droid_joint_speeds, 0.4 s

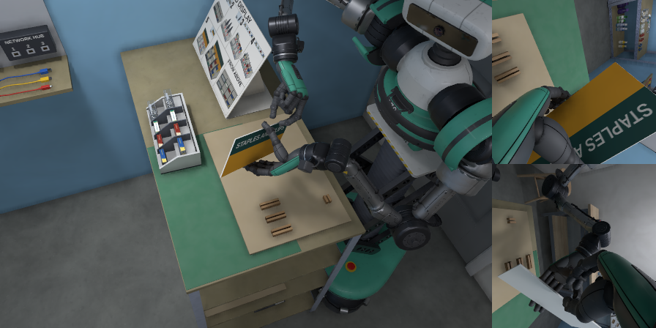R joints 109 60 -87 120 119 -49 -75, 431 -43 1157, 58 30 -76, -47 88 -2, 18, tips 15 31 124, 24 63 125, 7 64 125, -10 40 66, -21 39 60. L joints 26 11 -23 126 30 -80 144, 502 -17 1099, 47 -88 1, -43 -21 88, 96, tips 15 18 119, 21 -110 121, 4 -104 125, -13 -107 122, -28 -101 103. Torso joints 291. Base. Camera 757 561 1926, -21 -53 -82, -94 34 3

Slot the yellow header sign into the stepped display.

[-0.13, -0.08, -0.03, -0.14, -0.01, 0.03, -0.11, 0.82, 0.000, 0.000, 0.000, 0.000, 0.000, 0.000, 0.000, 0.000, 0.000, 0.000, 0.000, 0.000, 0.000, 0.000, 0.000, 0.00, 0.00, 0.00, 0.00, 0.00, 0.00, 0.00, 0.00, 0.000, 0.000, 0.000, 0.000, 0.000, 0.000, 0.000, 0.000, 0.000, 0.000, 0.000, 0.000, 0.000, 0.000, 0.000, 0.000, 0.000, 0.000, 0.000]
